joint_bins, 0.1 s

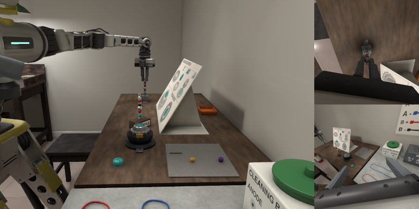R joints -10 47 61 129 -69 89 -28, 321 -336 313, 66 65 -38, 73 -68 9, 110. L joints 103 74 -113 37 -80 87 38, 361 697 137, 0 0 -100, 97 -23 0, 14. Torso joints 390. Base. Camera 544 -606 346, -8 96 -27, 100 8 0

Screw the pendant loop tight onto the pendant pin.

128 128 128 128 128 128 128 255 127 128 131 128 126 129 86 21 128 128 128 128
